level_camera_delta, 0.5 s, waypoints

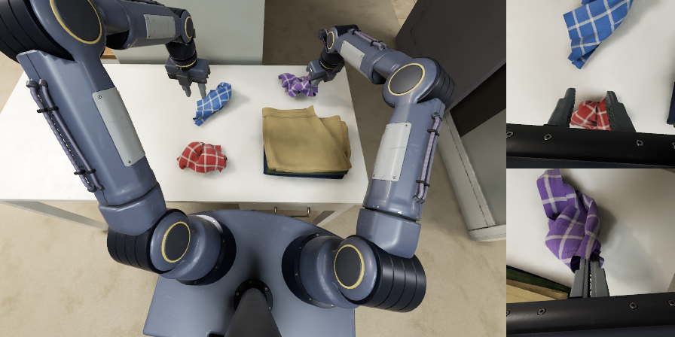R 232 661 645, -8 97 24, 93 -1 36, 2. L -182 576 517, 0 100 0, 98 0 -19, 40. Base. Head 9 66. Camera 1557, 0 91 41, 100 0 0

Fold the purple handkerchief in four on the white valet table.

R487451514512508504498 L500500500 B500500500 E499500
